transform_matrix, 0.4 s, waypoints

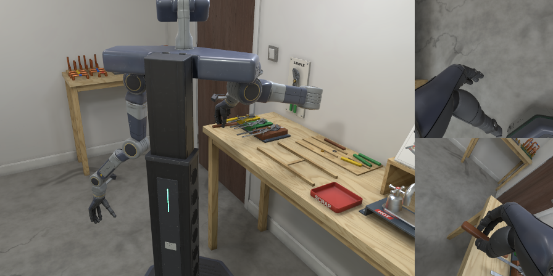R 366 -53 963, 0 0 -100, 72 70 0, 12, tips 15 34 124, 23 61 125, 6 60 125, -10 43 56, -22 42 50. L 105 468 496, -8 -47 -88, -15 -87 48, 96, tips 15 12 123, 21 -106 124, 4 -106 125, -13 -107 122, -28 -104 102. Base. Camera -1186 -451 1612, 87 26 -41, 29 -96 0
right matrix: -0.695 0.719 0.004 0.366 0.719 0.695 -0.002 -0.053 -0.004 0.001 -1.000 0.963; gripper: 0.012; thumb: 0.015 0.034 0.124; index: 0.023 0.061 0.125; middle: 0.006 0.060 0.125; ring: -0.010 0.043 0.056; little: -0.022 0.042 0.050
left matrix: 0.985 -0.148 -0.084 0.105 -0.170 -0.866 -0.471 0.468 -0.003 0.478 -0.878 0.496; gripper: 0.096; thumb: 0.015 0.012 0.123; index: 0.021 -0.106 0.124; middle: 0.004 -0.106 0.125; ring: -0.013 -0.107 0.122; little: -0.028 -0.104 0.102
base: 0.000 0.000 0.000

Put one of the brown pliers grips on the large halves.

right matrix: -0.695 0.719 -0.003 0.370 0.719 0.695 -0.002 -0.053 0.001 -0.003 -1.000 0.962; gripper: 0.000; thumb: 0.016 0.045 0.121; index: 0.023 0.056 0.123; middle: 0.006 0.054 0.123; little: -0.021 0.041 0.051
left matrix: 0.985 -0.146 -0.091 0.108 -0.171 -0.866 -0.471 0.468 -0.010 0.479 -0.878 0.496
base: 0.002 0.000 -0.002
